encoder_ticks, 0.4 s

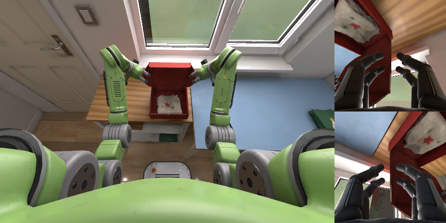R joints 5 0 51 79 153 127 13, 609 -168 248, 47 26 -84, -55 83 -6, 26, tips 18 -21 147, 18 21 147, -18 21 147, -18 -21 147. L joints 2 3 47 81 152 127 14, 615 139 248, 46 -28 -84, 59 81 6, 27, tips 19 21 147, 18 -22 147, -18 -21 147, -18 22 147. Torso joints 711. Base. Head 0 62. Camera 98 0 779, 47 0 -88, 0 -100 0
2104,2044,2634,2947,3786,3489,2201,26,18,-21,147,18,21,147,-18,21,147,-18,-21,147,2067,2083,2582,2966,3780,3494,2208,27,19,21,147,18,-22,147,-18,-21,147,-18,22,147,711,0,0,2048,2048,2753

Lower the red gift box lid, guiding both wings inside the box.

2103,2043,2632,2948,3788,3486,2203,20,18,-17,147,18,17,147,-18,17,147,-18,-17,147,2067,2079,2580,2972,3783,3487,2213,19,19,17,147,18,-17,147,-18,-16,147,-18,18,147,711,0,0,2048,2048,2753
